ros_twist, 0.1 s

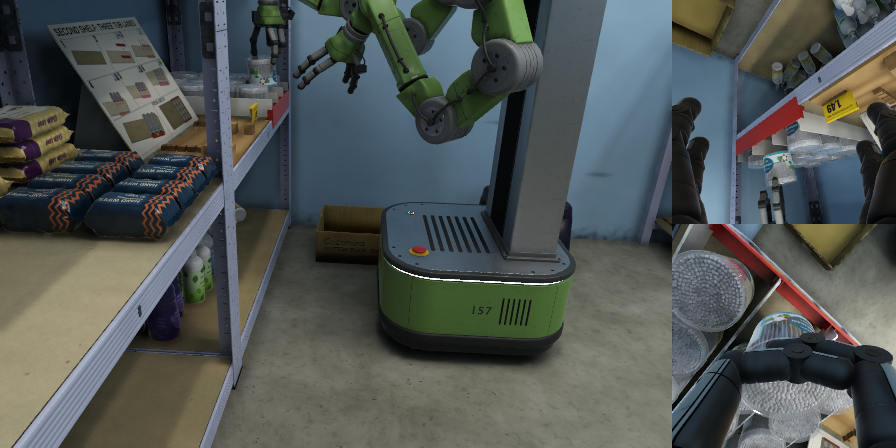R 584 -395 629, -1 0 -100, -67 74 1, 0, tips 18 28 95, 18 -3 118, -18 48 147, -18 -48 147. L 392 -85 610, 46 -43 -78, 79 59 14, 126, tips 18 74 147, 18 -74 147, -18 -74 147, -18 74 147. Base. Camera 297 1319 817, 4 -92 -39, -100 -5 3

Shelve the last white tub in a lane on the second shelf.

right_twist: {linear: {x: 0.000, y: 0.000, z: 0.000}, angular: {x: 0.00, y: 0.00, z: 0.00}}
right_gripper: {position: 0.000}
right_thumb: {thumb_x: 0.000, thumb_y: 0.000, thumb_z: 0.000}
right_index: {index_x: 0.000, index_y: 0.000, index_z: 0.000}
right_middle: {middle_x: 0.000, middle_y: 0.000, middle_z: 0.000}
right_ring: {ring_x: 0.000, ring_y: 0.000, ring_z: 0.000}
left_twist: {linear: {x: 0.000, y: 0.000, z: 0.000}, angular: {x: 0.00, y: 0.00, z: 0.00}}
left_gripper: {position: 0.126}
left_thumb: {thumb_x: 0.000, thumb_y: 0.000, thumb_z: 0.000}
left_index: {index_x: 0.000, index_y: 0.000, index_z: 0.000}
left_middle: {middle_x: 0.000, middle_y: 0.000, middle_z: 0.000}
left_ring: {ring_x: 0.000, ring_y: 0.000, ring_z: 0.000}
cmd_vel: {linear: {x: 0.000, y: 0.000}, angular: {z: 0.00}}
